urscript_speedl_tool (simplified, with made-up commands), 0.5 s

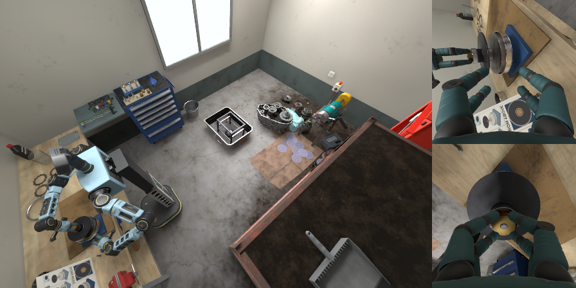R -1103 1264 115, -1 100 1, -100 -1 9, 13, tips 20 -15 129, 19 15 130, -19 16 130, -19 -15 130. L -902 1305 44, -83 48 29, 46 88 -13, 48, tips 19 32 131, 19 -32 131, -19 -32 131, -19 32 131. Base. Camera 2365, -4 84 54, 100 5 0

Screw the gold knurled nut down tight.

right: speedl(in_tool([-0.022, 0.034, -0.076, -0.08, 0.09, 0.00]), a=5)
right: rq_move(181)
right: set_thumb([0.000, -0.044, 0.010])
right: set_index([0.000, 0.058, 0.016])
right: set_middle([0.000, 0.056, 0.016])
right: set_ring([0.000, -0.057, 0.016])
left: speedl(in_tool([0.000, 0.001, -0.001, 0.00, 0.00, 0.00]), a=5)
left: rq_move(147)
left: set_thumb([0.000, 0.000, 0.000])
left: set_index([0.000, 0.000, 0.000])
left: set_middle([0.000, 0.000, 0.000])
left: set_ring([0.000, 0.000, 0.000])
set_base([0.000, 0.000, 0.000])
